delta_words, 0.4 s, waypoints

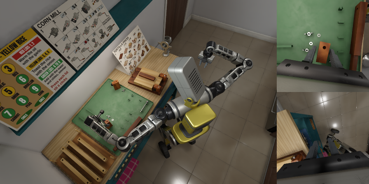R 444 1062 836, -1 100 0, 80 1 -60, 34. L -374 1174 394, 25 94 23, 68 0 -73, 45. Base. Camera 1279, -8 87 49, 100 9 0

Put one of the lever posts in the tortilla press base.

R right 0 tipaway 0 L down 7 tipaway 0 B500500500
